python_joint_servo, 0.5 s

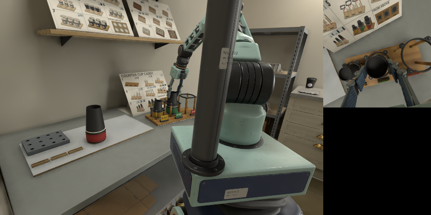R joints 16 48 24 77 -15 42 -16, 701 19 166, 28 12 -95, 41 -91 0, 60. Torso joints 392. Camera -369 276 445, 93 -16 -33, -16 -99 4
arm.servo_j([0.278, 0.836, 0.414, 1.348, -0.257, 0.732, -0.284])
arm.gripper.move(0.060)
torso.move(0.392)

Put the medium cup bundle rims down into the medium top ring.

arm.servo_j([0.277, 0.844, 0.411, 1.353, -0.259, 0.719, -0.283])
arm.gripper.move(0.057)
